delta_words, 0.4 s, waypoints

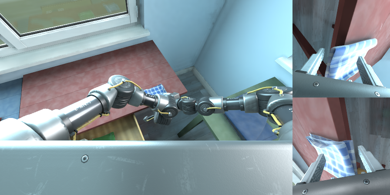R 137 718 374, -42 72 55, 29 68 -67, 72. L 59 718 340, -11 72 68, -29 -68 67, 72. Base. Head 0 61. Camera 1510, 0 88 48, 100 0 0

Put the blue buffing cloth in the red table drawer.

R near 1 close 40 L near 1 tipaway 0 close 41 B500500500 E500500
